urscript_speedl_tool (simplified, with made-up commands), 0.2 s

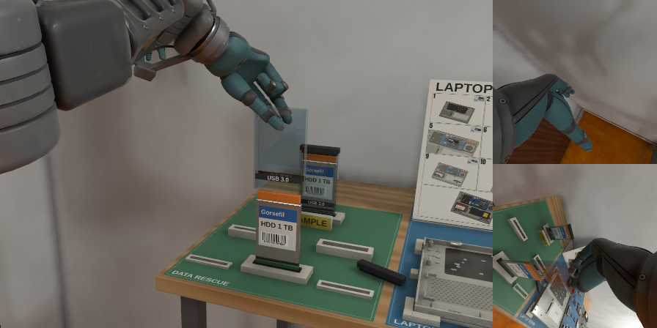R 47 131 689, 64 73 -24, 33 2 94, 8, tips 15 33 124, 23 57 125, 7 56 125, -10 38 59. L -223 73 1194, 12 99 -3, 50 -8 -86, 96, tips 15 12 123, 21 -106 124, 4 -106 125, -13 -107 122. Camera 373, 0 28 96, 100 -1 0

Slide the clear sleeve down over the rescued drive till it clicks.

right: speedl(in_tool([0.016, 0.000, 0.015, 0.06, -0.01, 0.01]), a=5)
right: rq_move(255)
right: set_thumb([0.000, 0.000, 0.000])
right: set_index([0.000, 0.000, 0.000])
right: set_middle([0.000, 0.000, 0.000])
right: set_ring([0.000, 0.000, 0.000])
left: speedl(in_tool([0.000, 0.000, 0.000, 0.00, 0.00, 0.00]), a=5)
left: rq_move(0)
left: set_thumb([0.000, 0.000, 0.000])
left: set_index([0.000, 0.000, 0.000])
left: set_middle([0.000, 0.000, 0.000])
left: set_ring([0.000, 0.000, 0.000])
